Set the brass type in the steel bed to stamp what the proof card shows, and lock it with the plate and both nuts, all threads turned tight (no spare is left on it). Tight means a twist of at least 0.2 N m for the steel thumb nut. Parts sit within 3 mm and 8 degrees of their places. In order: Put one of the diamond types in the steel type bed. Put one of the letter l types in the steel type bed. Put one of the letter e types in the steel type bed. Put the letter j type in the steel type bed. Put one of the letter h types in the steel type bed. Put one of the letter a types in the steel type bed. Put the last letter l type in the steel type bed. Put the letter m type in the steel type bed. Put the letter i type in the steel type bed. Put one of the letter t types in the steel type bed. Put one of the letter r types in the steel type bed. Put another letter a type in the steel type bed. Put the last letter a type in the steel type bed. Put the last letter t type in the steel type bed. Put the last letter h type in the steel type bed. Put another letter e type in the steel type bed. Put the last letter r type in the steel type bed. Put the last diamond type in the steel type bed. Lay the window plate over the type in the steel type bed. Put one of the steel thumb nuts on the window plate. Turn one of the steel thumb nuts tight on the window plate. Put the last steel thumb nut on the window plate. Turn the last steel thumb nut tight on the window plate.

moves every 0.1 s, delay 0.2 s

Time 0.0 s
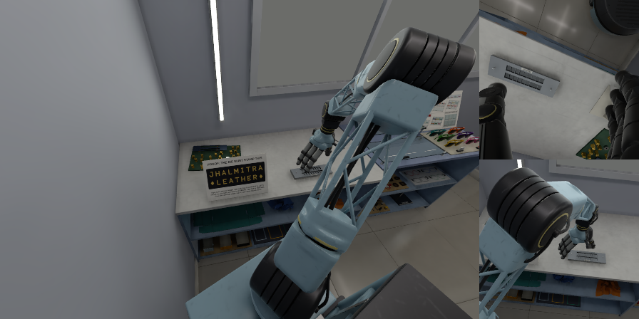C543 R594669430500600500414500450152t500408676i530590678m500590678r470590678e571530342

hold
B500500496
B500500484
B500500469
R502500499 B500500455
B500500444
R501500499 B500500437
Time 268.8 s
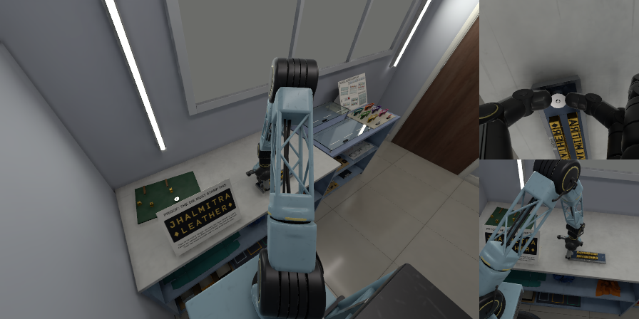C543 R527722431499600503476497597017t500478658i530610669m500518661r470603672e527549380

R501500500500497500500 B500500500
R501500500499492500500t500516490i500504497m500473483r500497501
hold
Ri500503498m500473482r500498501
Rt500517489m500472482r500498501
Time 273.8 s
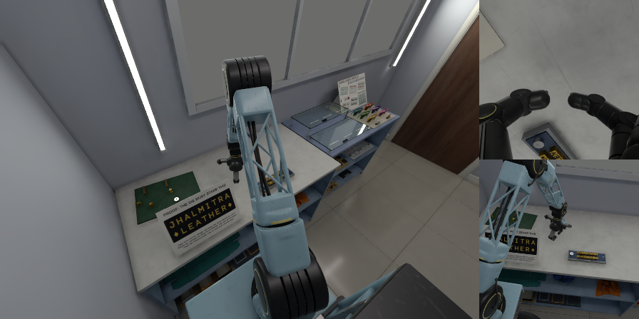C543 R482714440500600503497497600024t500475658i530624657m500522660r470625657e490549375

R435500484
R435500480500499500500
R436500477
R438500473499499500500
R440500471
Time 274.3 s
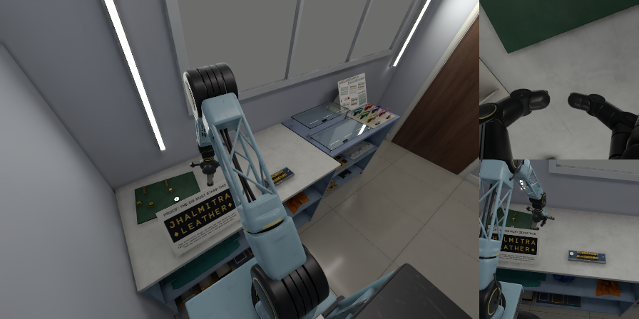C543 R451714434500600502496498600024t500475658i530625657m500522660r470625657e473551370

R441501469
R443503467500499501500
R449507469
R459510473499499500500
R474511482
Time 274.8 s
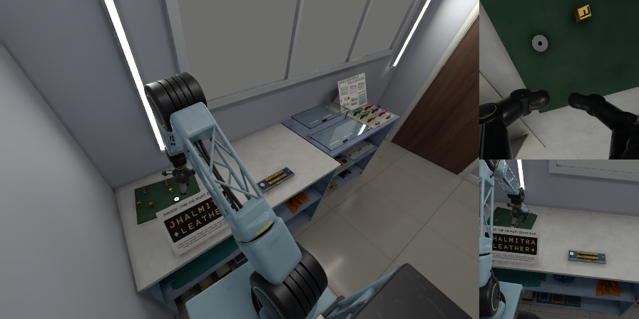C543 R415715417500600501495499600024t500475658i530625657m500522660r470625657e451555357

R487510490
R495505497
hold
hold
hold
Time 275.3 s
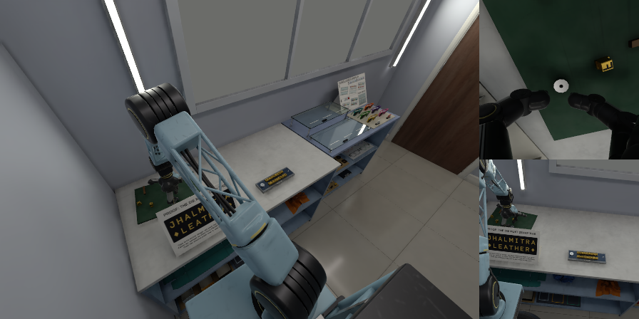C543 R405719410501600500494500600024t500475658i530625657m500522660r470625657e445558354

R501507502500501501500
R500515504
R500517503
R499513501
R500508499
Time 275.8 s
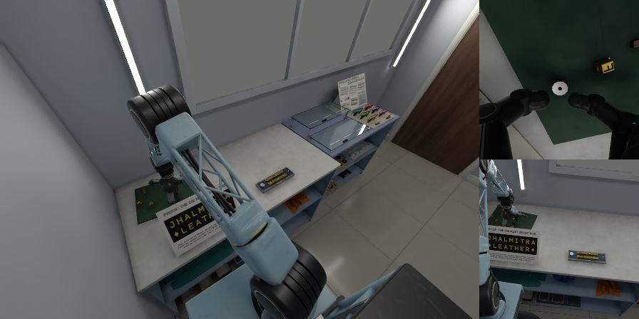C543 R405722411500600500495500600024t500475658i530625657m500522660r470625657e445560356

R500505500t500502500m500498500
Rt500505500m500495500
hold
Rt500504498i500498502m500494497r500497502
Rt500505497i500494505m500492496r500494505
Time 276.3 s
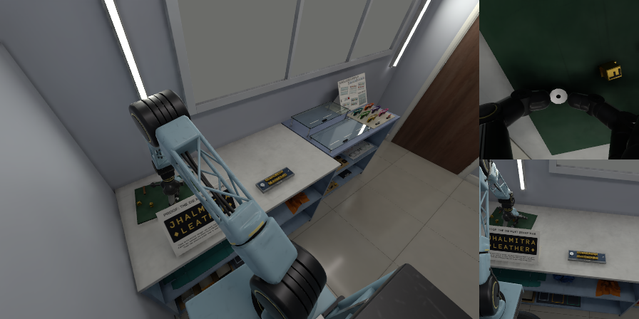C543 R405726411500600500495500600018t500478658i530625657m500520660r470625657e444563358

Rt500506497i500493506r500493506
R500499500t500506497i500493505m500491496r500494505
R500494500t500507496i500493505m500490495r500492506
R501487500i500493505m500489495r500493505
R501475500t500508496i500493505m500488495r500493505
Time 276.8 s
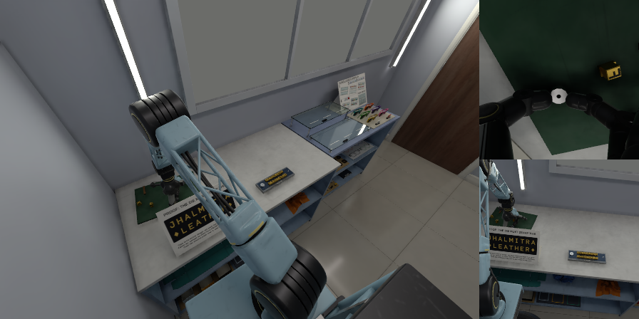C543 R405726411500600500495500600017t500478659i530618663m500519660r470618662e444563358

R502468501i500493505m500487494r500493504
R509474504500498500500t500509495i500493504m500486493r500494504
R520486509500495500500t500510495i500494503m500485493r500494504
R537494518500491500500t500511494i500494503m500485492r500493504
R552496524499487500500t500510494i500493504r500493504
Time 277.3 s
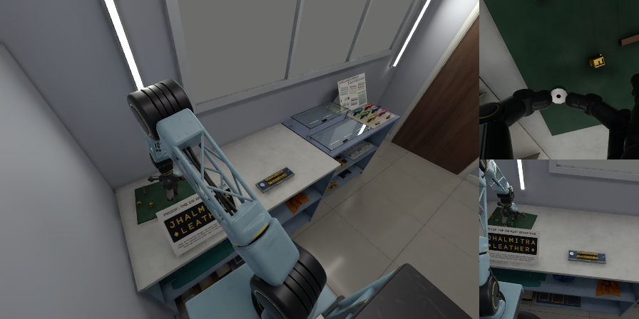C543 R408714412499600500493500600017t500478659i530606670m500519660r470607670e450554355

R561498526499486500500t500509495i500493504m500486493
R563500526500486500500i500494503m500487494r500495502
R563500525500486500500t500508495i500496502m500488494r500496502
R564499524500486500500i500497501m500489494r500496502
R564500524500487500500t500508496m500489495r500497501
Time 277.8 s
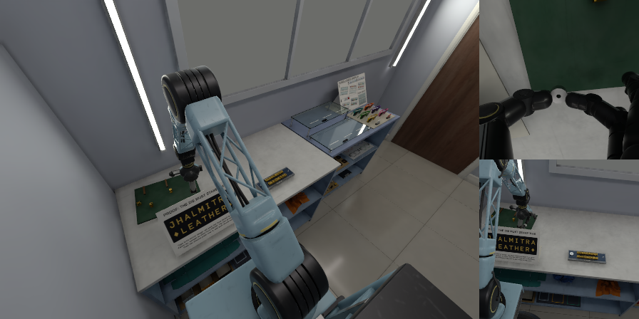C543 R433713423499600500472500596017t500478659i530598675m500519660r470599674e467550365

R565500523500487499500
R565500522500487499500t500507496
R565500521500488500500m500490495
R565500520500488500500
R566500520500488500500
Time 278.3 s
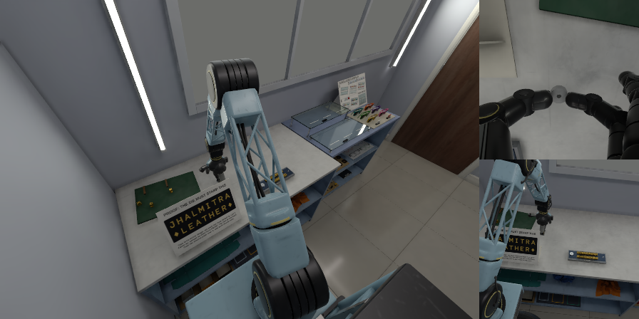C543 R468713435500600500448500586017t500479659i530595676m500519661r470594676e491548375

R565500519500489500500
R566500518500489500500
R566500517500489500500
R566500517500489500500
R566500517500489499500
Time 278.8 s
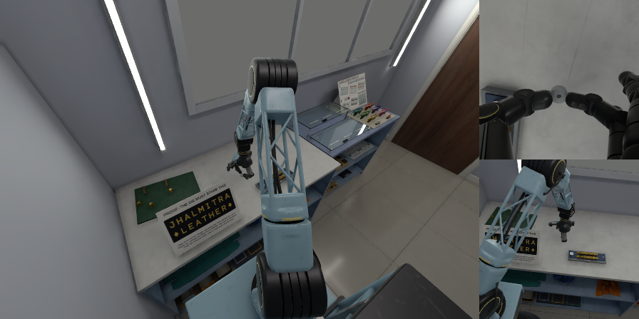C543 R503713445499600500430500572017t500479659i530595676m500519661r470594676e517550381

R566500516501489499500
R566500516501489500500
R567500515500490500500
R567501515500490500500
R564502514501490500500
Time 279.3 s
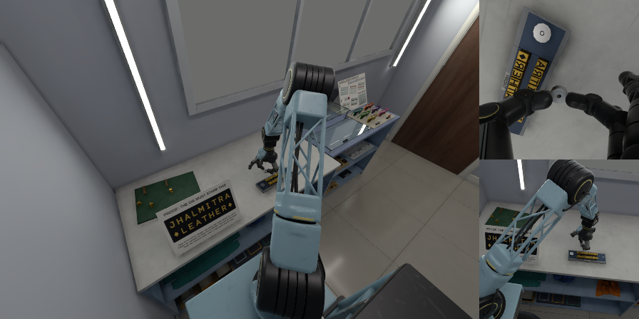C543 R538713453500600500417500555017t500479659i530595676m500519661r470594676e543554382

R558504512501491500500
R547507509500493500500
R530507506500496499500
R515507503501498499500
R504508501
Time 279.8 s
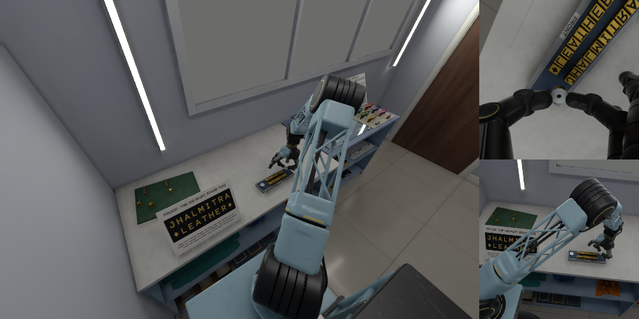C543 R570715460499600500408499540017t500479659i530595676m500519661r470594676e564563381

R501511499
R500508500
hold
Rm500489495
Rm500489494
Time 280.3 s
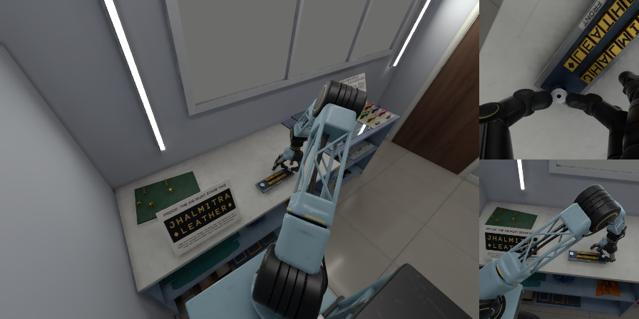C543 R574720461500600500408499538017t500479659i530595676m500519661r470594676e566567382

hold
R498499500
R497498500
R498500500
R499503500
R500506500
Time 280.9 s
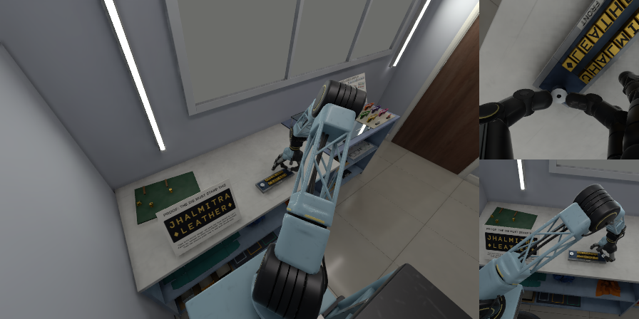C543 R574719461500600501408500538017t500479659i530595676m500519661r470594676e566566382

R500500500t500508496m500487494
hold
hold
Rt500509496m500487493
hold
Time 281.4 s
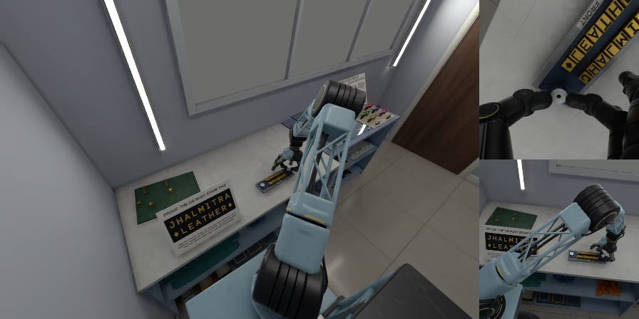C543 R574720461500600501408500538017t500479658i530595676m500519660r470594676e566567382

hold
hold
hold
R499501500t500508496m500488494
hold
